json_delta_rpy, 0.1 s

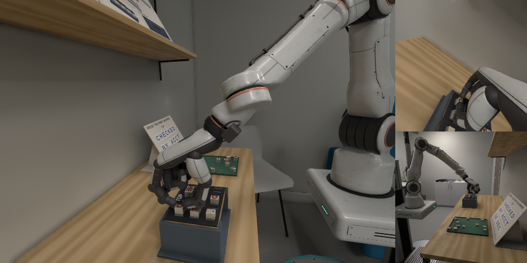R 563 305 103, 3 4 -100, 100 -2 3, 5, tips 24 48 155, 25 83 157, 9 64 89, -15 61 80, -31 59 72. Base. Camera 418 679 379, 24 -94 -24, -97 -24 -3

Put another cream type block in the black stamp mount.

{"arm": {"position": {"x": -0.6, "y": 0.1, "z": -1.0}, "grip": 0.00}}
